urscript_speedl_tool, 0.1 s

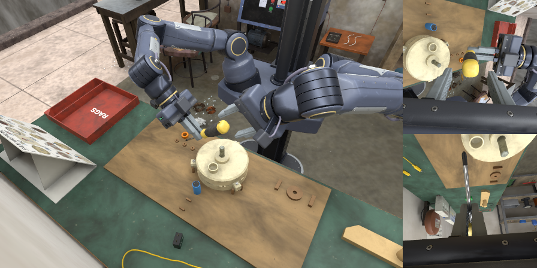R -43 541 478, 58 71 -40, 56 0 83, 5. L 45 442 420, -59 71 40, -59 -71 40, 56. Base. Camera 1673, -5 75 66, 100 7 0

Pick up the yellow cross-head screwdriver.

speedl(in_tool([0.000, 0.000, 0.000, 0.00, 0.00, 0.00]), a=5) # right
rq_move(255) # right
speedl(in_tool([0.003, 0.002, -0.001, 0.00, 0.00, 0.00]), a=5) # left
rq_move(126) # left
set_base([0.000, 0.000, 0.00])
